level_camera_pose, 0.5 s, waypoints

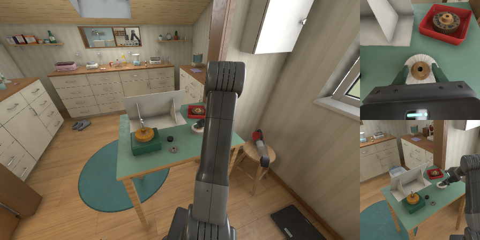R 137 564 743, -31 72 62, 90 0 44, 62. Base. Camera 613, 0 57 82, 100 0 0
R534641436469572562590500544062 B500500500

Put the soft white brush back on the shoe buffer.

R534642436469572562590500544024
